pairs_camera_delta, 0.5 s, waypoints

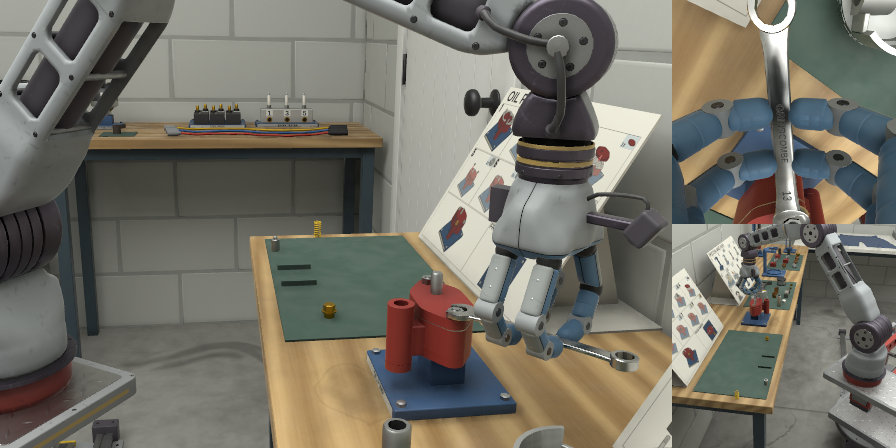R 173 106 598, -1 96 26, -70 18 -69, 8, tips 19 -13 129, 18 11 130, -18 12 130, -18 -12 130. Camera 343, 2 -96 -26

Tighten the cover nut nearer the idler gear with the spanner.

position x=-40 y=+6 z=-24 rotation rx=-0.5 ry=+32.9 rz=+8.9 grip=-8 thumb thumb_x=+0 thumb_y=+7 thumb_z=-4 index index_x=-2 index_y=-10 index_z=-5 middle middle_x=-2 middle_y=-11 middle_z=-6 ring ring_x=-2 ring_y=+11 ring_z=-6
